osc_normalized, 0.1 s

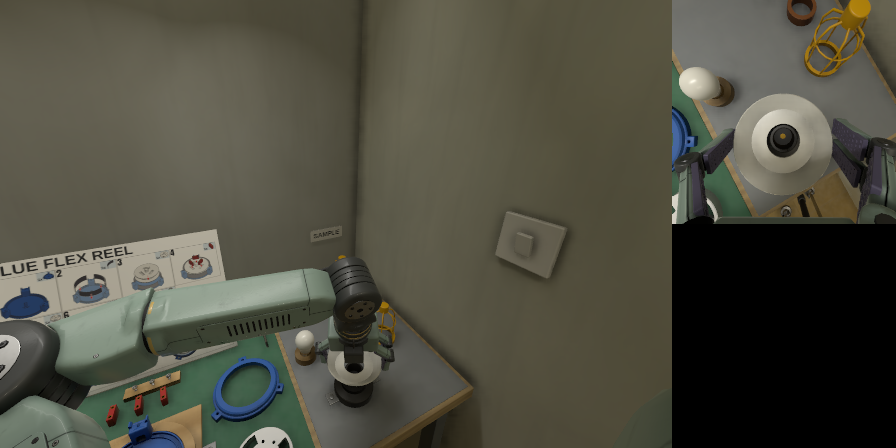R 517 -319 81, 23 -25 -94, -64 -77 5, 110. Base. Camera 230 -56 534, 74 -56 -37, -60 -80 0

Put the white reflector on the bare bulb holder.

[0.000, 0.000, -0.027, 0.000, 0.000, 0.000, -0.78, 0.000, 0.000, 0.000]
